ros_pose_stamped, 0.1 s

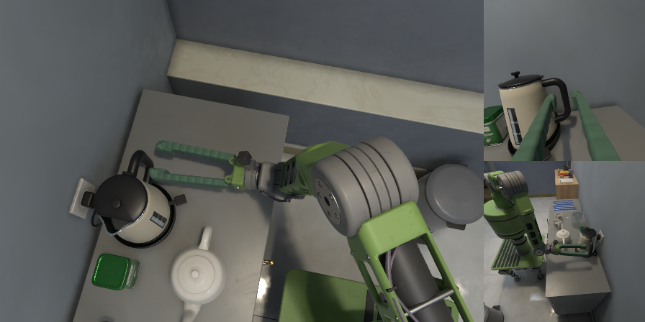R 684 -424 972, 99 0 -17, 0 -100 0, 45. Camera 441 -187 1900, 5 -28 -96, -98 -20 1
pose: {position: {x: 0.6840, y: -0.4238, z: 0.9722}, orientation: {x: 0.763, y: -0.001, z: 0.646, w: 0.001}}
gripper: {position: 0.0446}

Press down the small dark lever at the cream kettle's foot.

pose: {position: {x: 0.6584, y: -0.4149, z: 0.9635}, orientation: {x: 0.809, y: -0.008, z: 0.588, w: 0.003}}
gripper: {position: 0.0076}
